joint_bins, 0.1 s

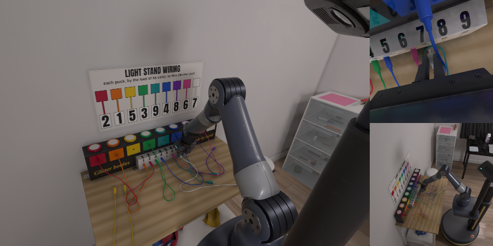R joints 8 52 84 10 23 -17, 622 -69 41, 38 1 -93, 1 -100 -1, 12. Torso joints 445. Base. Camera -84 386 712, 73 -49 -49, -53 -85 5

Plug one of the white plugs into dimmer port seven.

128 129 125 129 132 128 0 128 128 128 128
